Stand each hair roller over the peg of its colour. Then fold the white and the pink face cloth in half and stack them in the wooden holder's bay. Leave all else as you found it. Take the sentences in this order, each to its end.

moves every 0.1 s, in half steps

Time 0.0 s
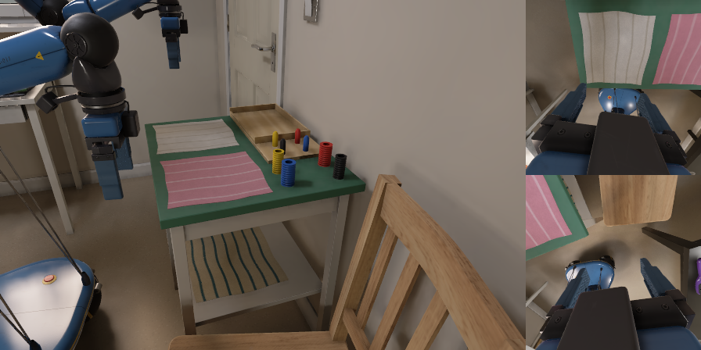C529 R438578381500600501517501401094e360532391 L434555519500600500517500401094e358521510

hold
B501500500
B504500501
R500500500 L500500500 B507500503
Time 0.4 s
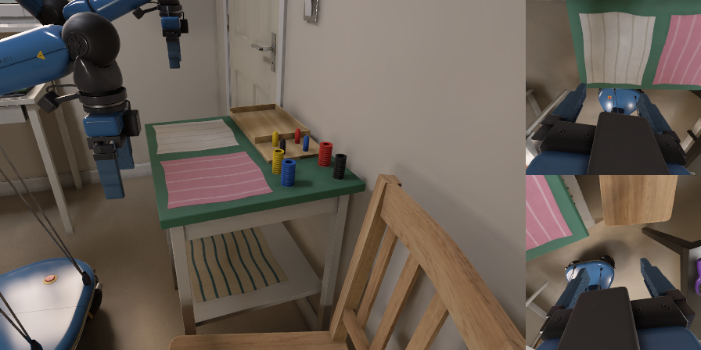C529 R439578381500600501517501401094e361532391 L435555520500600500517500402094e359521510

B511499504
B514499505
B517499506
B520499508
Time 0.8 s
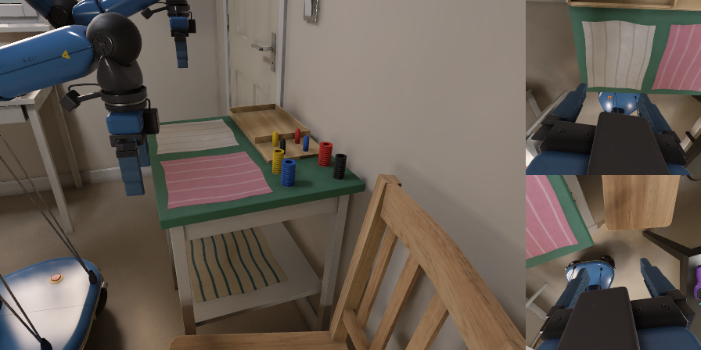C529 R446578384500600501519501402094e367532393 L439555523500600500519500402094e364521512

B523499509
B526499509
B528498510
B530498511
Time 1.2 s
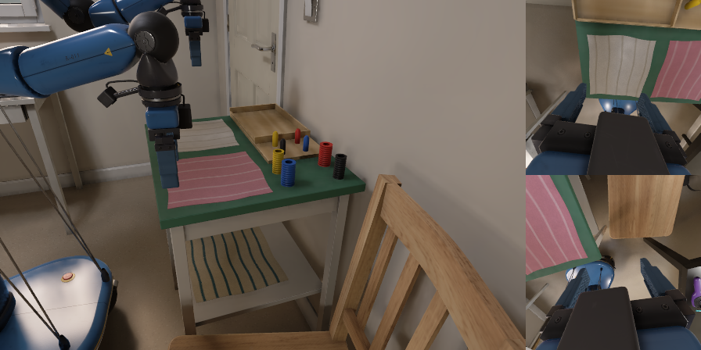C529 R460578391500600501522501402094e380532397 L449555529500600500522500402094e373521515

B531498511
B532499511
B532499512
B533498513
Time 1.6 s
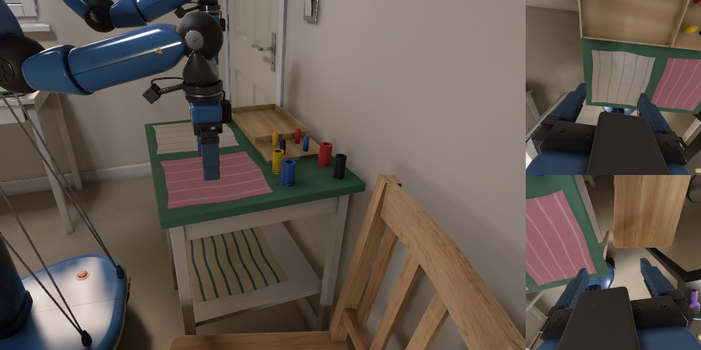C529 R477578399500600501525501403094e396532402 L461555537500600500525500403094e385521520

B533498513
B533498512
B532498511
B531498511
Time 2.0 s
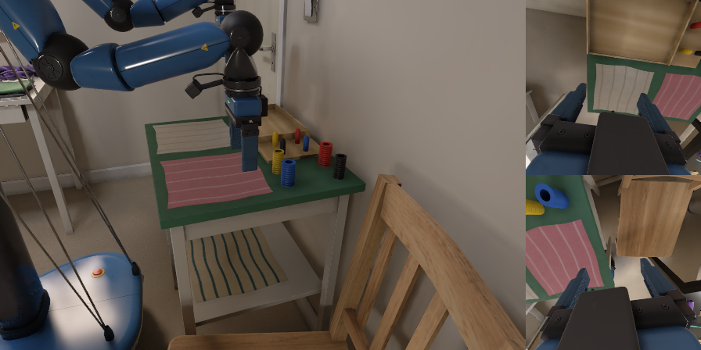C529 R491578407500600501528501404094e412532407 L470555544500600500529500404094e396521525

B529499511
B527499510
B524499509
B522499508
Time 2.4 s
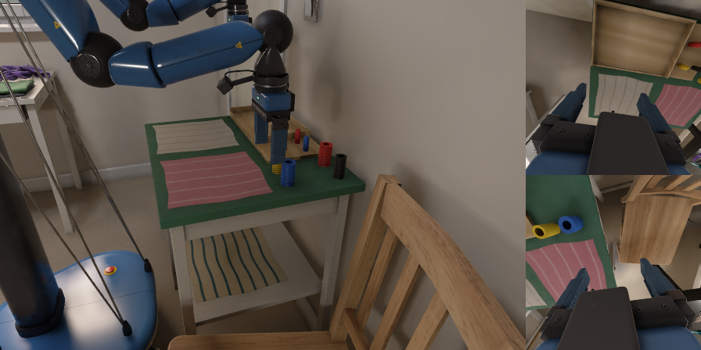C529 R505578415500600501532501405094e425532413 L480555552500600500532500405094e406521530

B519499507
B516499506
B513499505
B510499503
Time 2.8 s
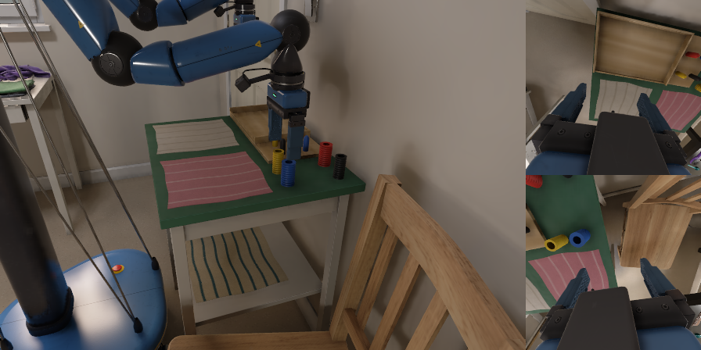C529 R513578420500600501533501406094e433532416 L485555556500600500534500406094e412521533

B506500502
hold
hold
hold
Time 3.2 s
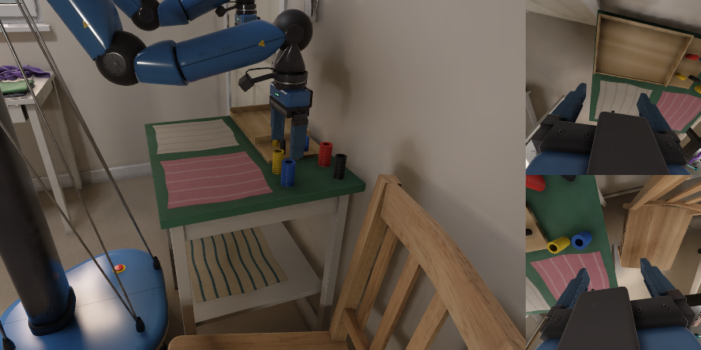C529 R514578421500600501534501406094e435532417 L486555557500600500534500406094e413521534

hold
hold
hold
R504494524504500488460 L482508498500516500460
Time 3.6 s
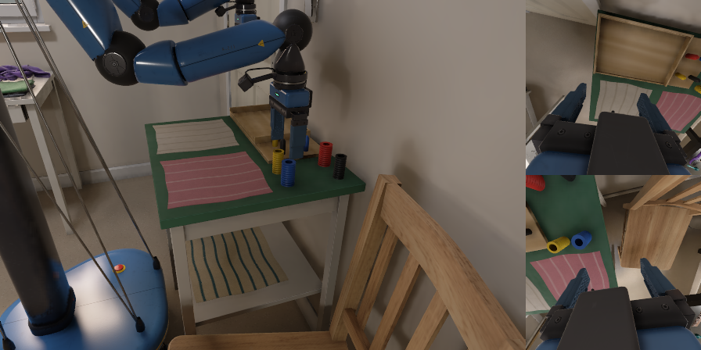C529 R513578420500600501534501406094e435532417 L486555556500600500534500406094e413521534

R506488548508500476500 L462518494502534500460
R507480570512500466500 L460518494502534500460
R509476578514500462500 L478508496502518500500
R507484552508500474500 L494500500500506500463
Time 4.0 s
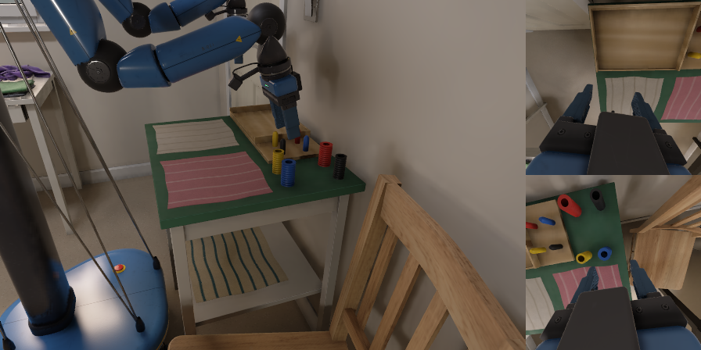C529 R515574436525596509534500406054e425536419 L479558555500600501513501401066e407525532

R504496518 L502500500500500500500
hold
hold
hold
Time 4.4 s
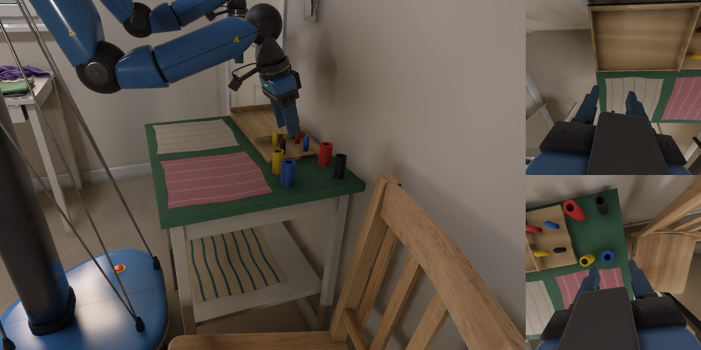C529 R516574437527596509533500406054e423537420 L479559555500600501514501401050e407525532

hold
hold
hold
R502496510502500496500 L484514498500514498500
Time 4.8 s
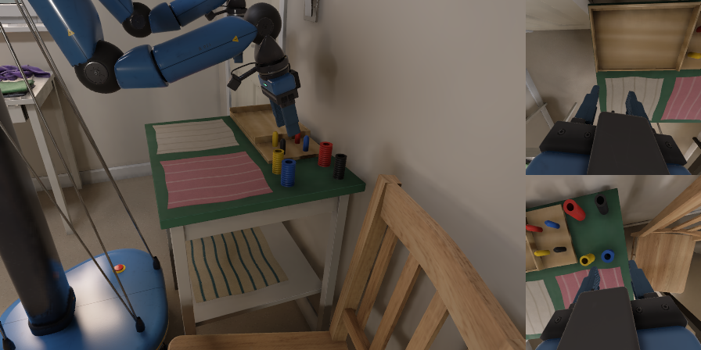C529 R516574437527596509533500406054e423537420 L479559555501600501512501401050e407525532

R502494520506500490500 L466532494502530498500
R502492524506500488500 L448542491502544498500
R500490522504500490500 L434546487502554496500
R498494512502500494500 L430542487504558496500
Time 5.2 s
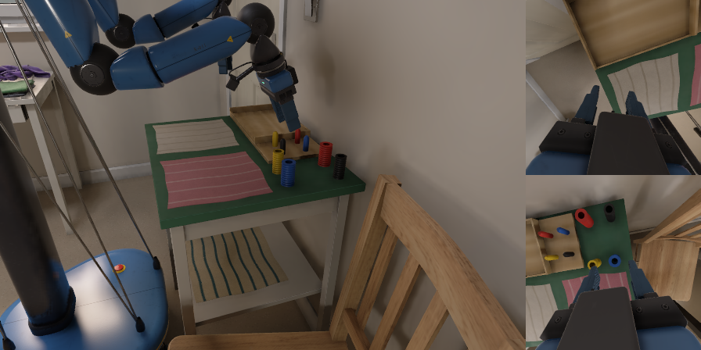C529 R516572442534593513533500406054e420538420 L467568553504600502477503403050e394533529

L430534487504560498500
L434526487504562500500
R502500500 L436520487504562500500
L436514489504560500500
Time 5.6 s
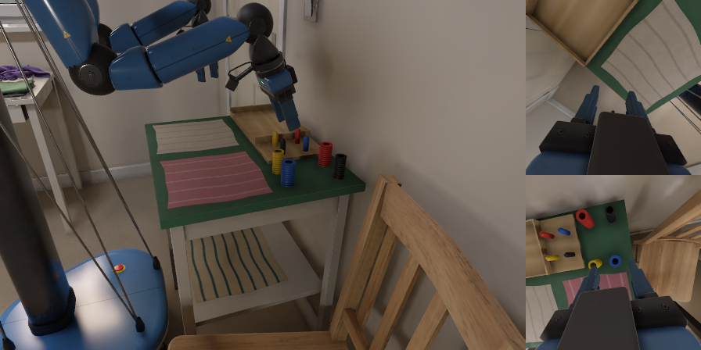C529 R516572442535593513533501406054e420538420 L452574550506600503435506424050e378539524

L434512489504560500500
L436512489504560500500
L440512489504556500500
L452508490502544500500
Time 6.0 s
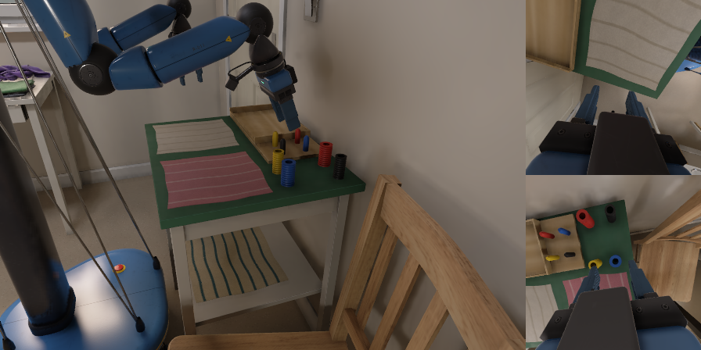C529 R516572442535593513533501406054e420538420 L440576548508600503411508455050e364542519

L468506492502532500500
L484504496500516500500
hold
L500500500500500500500
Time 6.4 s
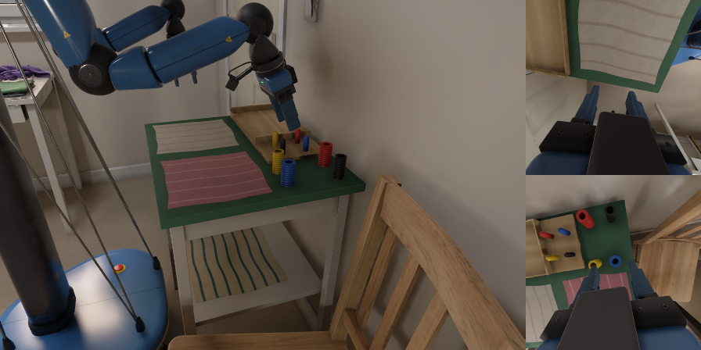C529 R516572442535593513533501406054e420538420 L435577547509600502405509469050e359542518

hold
L500500500
R500508500e498510500 L500508500e502510500
R500526500e498526500 L500524500e502526500
R500540500e496540500 L500540500e500538500
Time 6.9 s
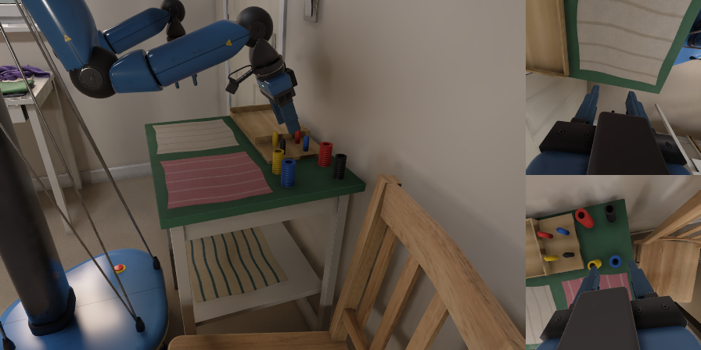C529 R516574442535593513533500406054e420540420 L435578547509600503405509469050e359545518

R500548500e496542500 L500550500e498542500
R500550500e496542500 L500550500e498542500
R500544500e498542500 L500542500e500540500
R500534500e498540500 L500534500e502540500
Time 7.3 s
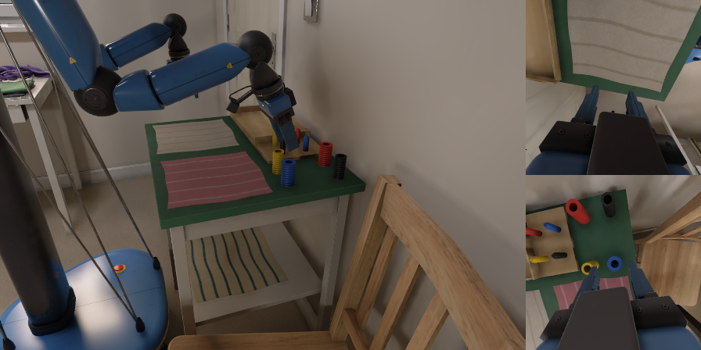C529 R516585442535593513533500406054e419550420 L435589547508600503405509469050e359554517

R500522500e502536500 L500522500e504536502
L500508500
hold
hold
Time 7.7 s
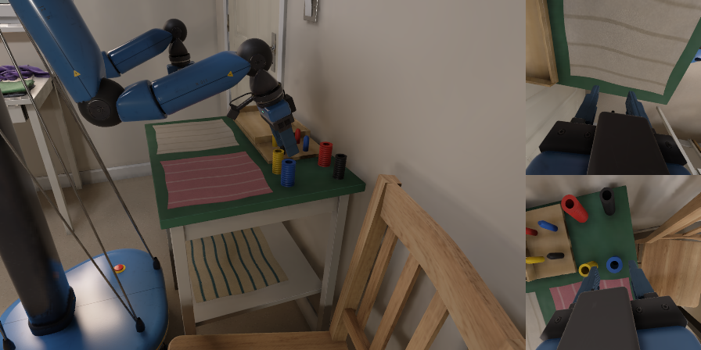C529 R517588442535593513533500406054e420554420 L435593547509600503405509469050e359558518

hold
hold
R504520502500500498500
R508540502
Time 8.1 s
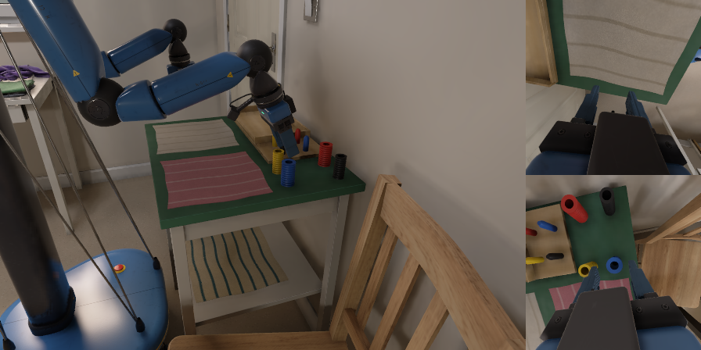C529 R517590442535593513533500406054e420554420 L435593547509600503405509469050e359558518

R506548502
R504546502
R502542502
R500536500
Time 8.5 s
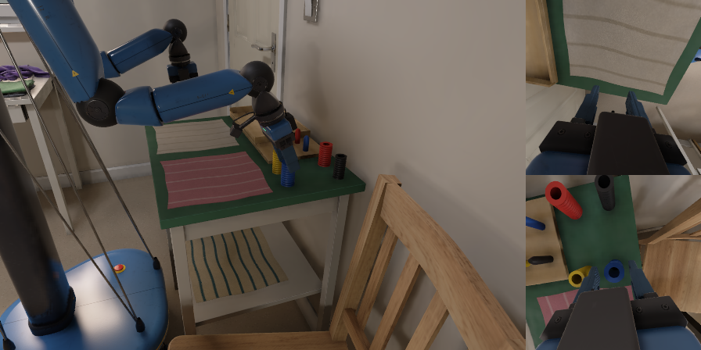C529 R518601442535593513533500406054e419554420 L435593547509600503405509469050e359558518

R498520500
R498506498
hold
R500500500500500500460
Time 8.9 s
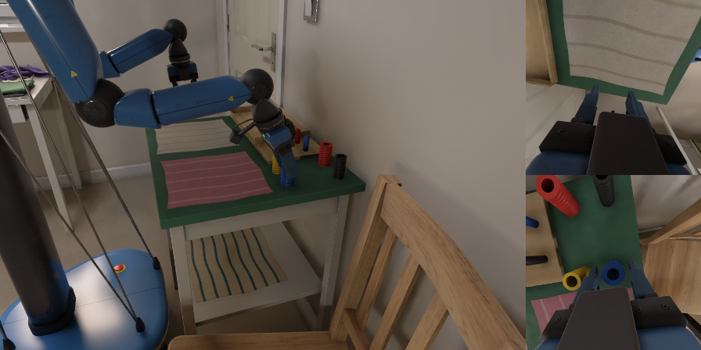C529 R518603442536593513533500406054e419555420 L435593547509600503405509469050e359558518

R500500500500500500460
R500498500500500500460
hold
R500500500500500500460
R500500500500500500465
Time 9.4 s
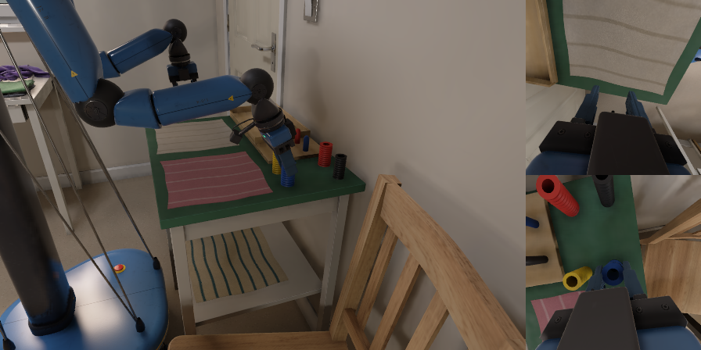C529 R518603442536593513533500406034e419555420 L435593547509600503405509469050e359558518

hold
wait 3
R500472500
R500444502
R504424516
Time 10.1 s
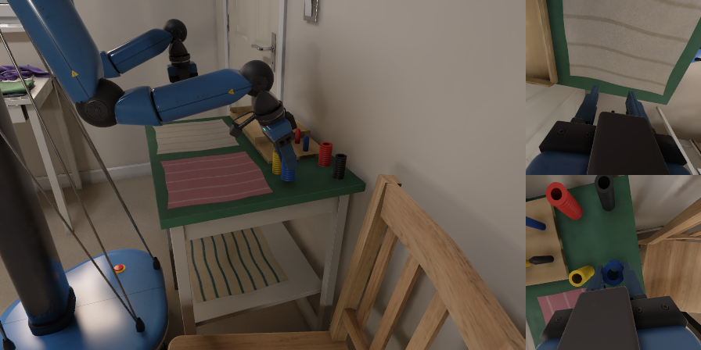C529 R518597442536592513533500406034e419554420 L435593547509600503405509469050e359558518

R512420536
R525442566
R535474592
R539492604
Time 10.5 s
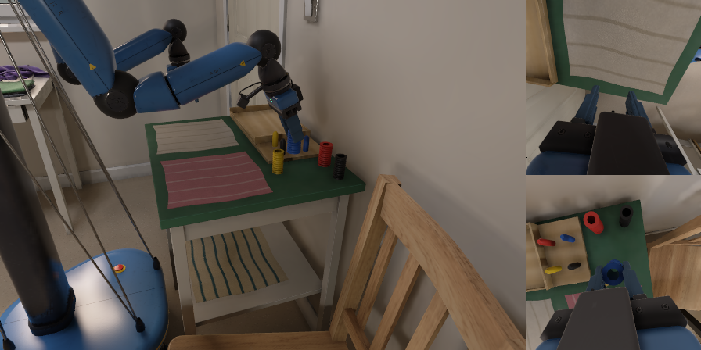C529 R523585456535593513533500406034e428551426 L435593547509600503405509469050e359558518

R539498606
R537500606
R535498600
R529498582
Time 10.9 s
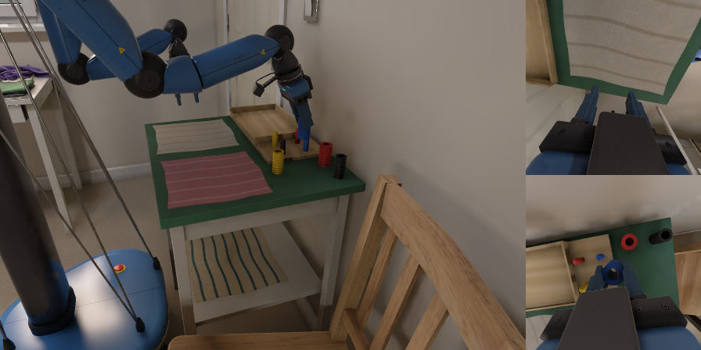C529 R531585479535593512533500406034e439543438 L435593547509600503405509469050e359558518

R521498560
R510500532
R504500508
hold
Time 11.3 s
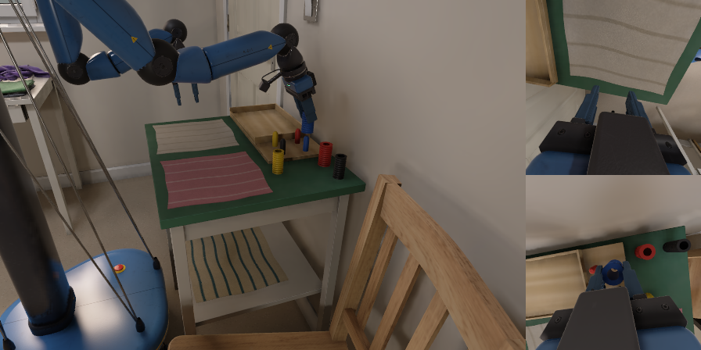C529 R534585487535593513533500406034e443538442 L435593547509600503405509469050e359558518

hold
hold
hold
R498512498
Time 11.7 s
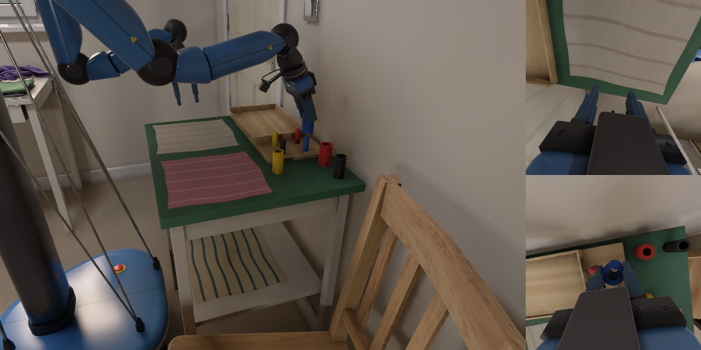C529 R534585487535593513533500406034e443538442 L435593547509600503405509469050e359558518

R496526498
R496530498
R498530498
R498538500
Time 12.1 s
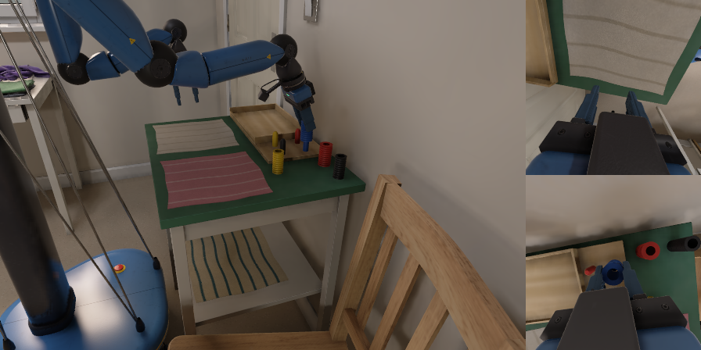C529 R534592487536593513533500406034e442539442 L435593547509600503405509469050e359558518

R498544500
R500538500
R500526500500500500514
R498512500
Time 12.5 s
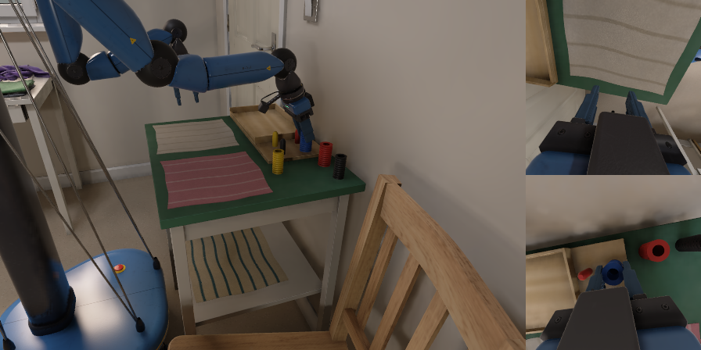C529 R534600487535593513533500406034e442539442 L435593547509600503405509469050e359558518

hold
hold
hold
hold
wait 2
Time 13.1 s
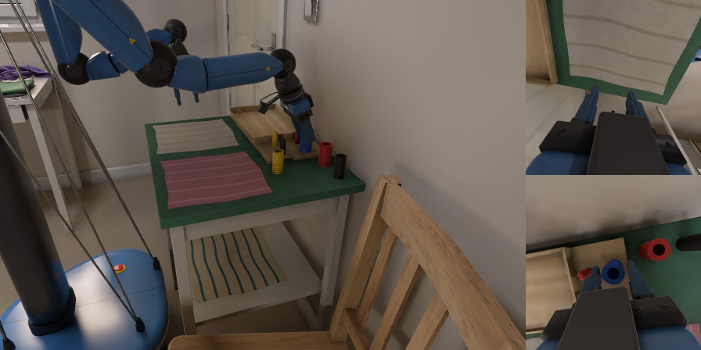C529 R533600487536593513533500406048e442539442 L435593547509600503405509469050e359558518

R502472500
R502446496500500500506
R510432482
R524434464
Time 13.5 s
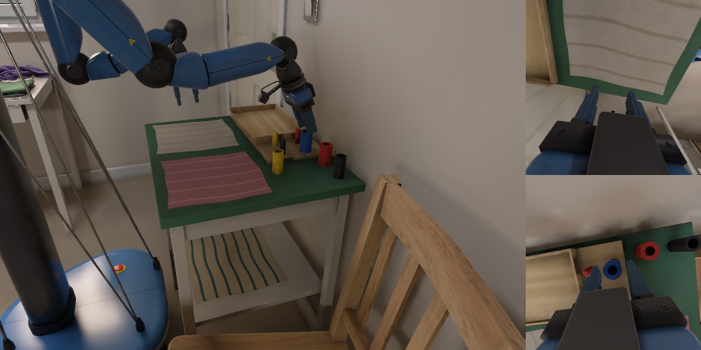C529 R534590485536592513533500406049e442539441 L435593547509600503405509469050e359558518

R541458440
R549492425
R539520440
R522532468
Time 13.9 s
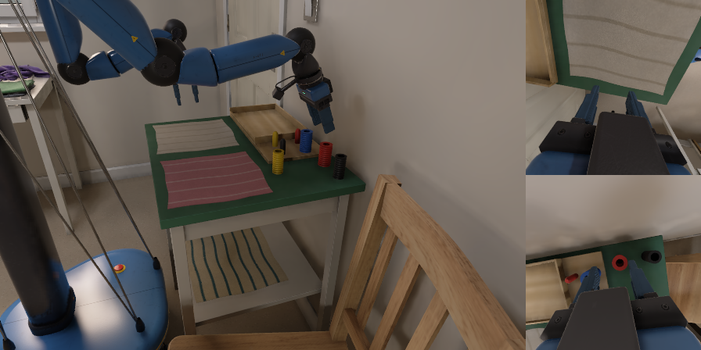C529 R543586473536592513533500406054e448537436 L435593547509600503405509469050e359558518

R508524488
hold
hold
hold
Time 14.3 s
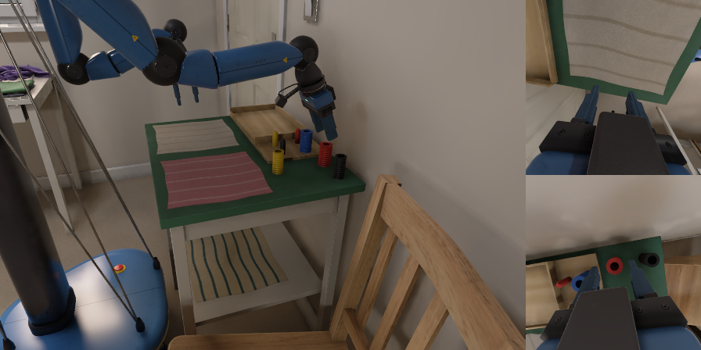C529 R545590470536592513533500406054e448537436 L435593547509600503405509469050e359558518

R504528502
R510554502
R508558502
R504550502500498500500
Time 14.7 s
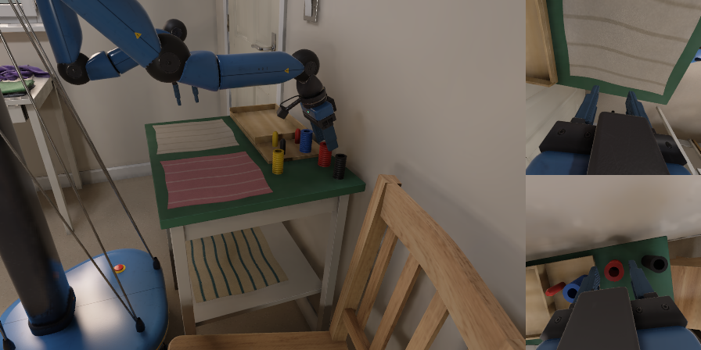C529 R546598470536593513533500406054e450535436 L435593547509600503405509469050e359558518

R498530500
R498508500
hold
R500498500500500500460
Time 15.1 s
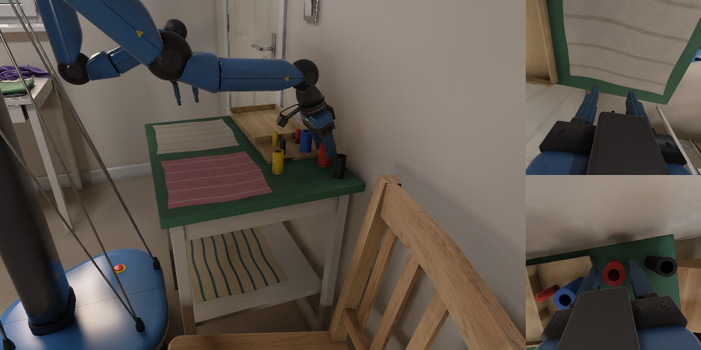C529 R546603471535593513534500406054e451534437 L435593547509600503405509469050e359558518

R500498500500500500460
R500500500500500500460
R500500500
hold
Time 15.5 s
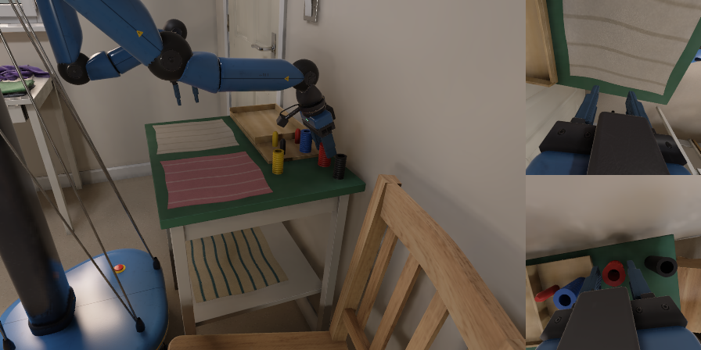C529 R546603471535593513534500406042e451534437 L435593547509600503405509469050e359558518

R500498500500500500460
hold
hold
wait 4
R500466500
